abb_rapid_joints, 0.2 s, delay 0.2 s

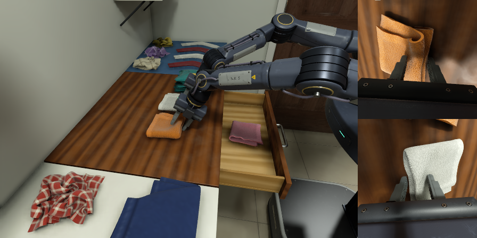R joints 6 78 42 50 -84 53 -47, 744 -86 825, 47 0 -88, 88 1 47, 40. L joints -1 75 23 48 -65 46 -50, 748 82 825, 47 0 -88, -88 -1 -47, 41. Torso joints 501. Base. Camera 598 720 1349, 18 -77 -61, -98 -21 -3
T_ROB_R: MoveAbsJ [6.3,78.4,42.3,50.1,-84.2,53.3,-47.4], vmax, fine, tool0;
T_ROB_R: g_MoveTo 40.4;
T_ROB_L: MoveAbsJ [-1.3,75.2,22.9,48.1,-64.7,45.9,-49.6], vmax, fine, tool0;
T_ROB_L: g_MoveTo 40.9;
Set_torso [500.8];
Set_base [0.0,0.0,0.0];

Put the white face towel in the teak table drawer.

T_ROB_R: MoveAbsJ [5.9,79.6,42.6,47.5,-83.6,53.2,-49.1], vmax, fine, tool0;
T_ROB_R: g_MoveTo 26.3;
T_ROB_L: MoveAbsJ [-1.5,76.8,23.4,45.2,-64.0,46.8,-51.4], vmax, fine, tool0;
T_ROB_L: g_MoveTo 25.9;
Set_base [-0.1,0.0,0.0];
